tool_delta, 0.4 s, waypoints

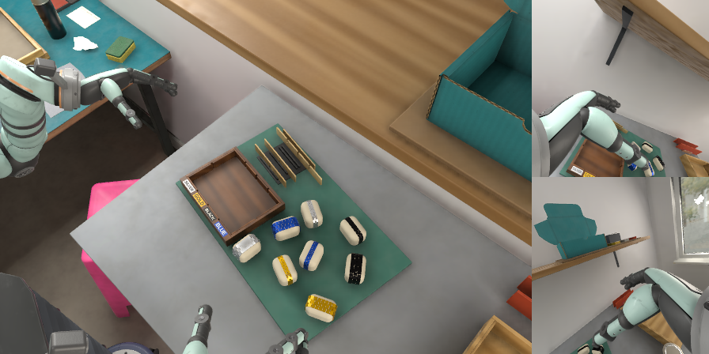R -43 463 137, 34 45 82, 94 -12 -32, 81, tips 13 -10 103, 18 89 104, 3 90 105. L -212 561 524, 83 32 -45, -42 -17 -89, 81, tips 13 10 103, 18 -89 104, 3 -89 105. Base. Camera 863, -5 83 56, 100 6 0

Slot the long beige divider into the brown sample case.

R500500500500500500500 L500500500500500500500 B512485490
